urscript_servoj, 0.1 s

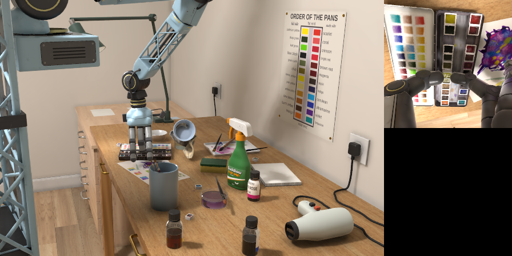R joints 6 80 39 120 70 -46 57, 470 232 24, 5 -7 -100, -49 -87 4, 11, tips 0 -20 158, 30 114 165, 0 14 161, -30 114 165. Torso joints 698. Base. Camera -241 -1180 566, 53 80 -27, 83 -55 1
servoj([0.1133, 1.3910, 0.6870, 2.0910, 1.2161, -0.8067, 0.9929])
rq_move(236)
set_thumb([0.000, -0.020, 0.158])
set_index([0.030, 0.114, 0.165])
set_middle([0.000, 0.014, 0.161])
set_ring([-0.030, 0.114, 0.165])
set_torso([0.698])
set_base([0.000, 0.000, 0.0000])

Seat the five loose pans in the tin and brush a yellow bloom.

servoj([0.1408, 1.3928, 0.6867, 2.0730, 1.2694, -0.7539, 0.9136])
rq_move(242)
set_thumb([0.000, -0.018, 0.157])
set_index([0.030, 0.115, 0.165])
set_middle([0.000, 0.012, 0.160])
set_ring([-0.030, 0.115, 0.165])
set_base([0.000, 0.000, 0.0002])
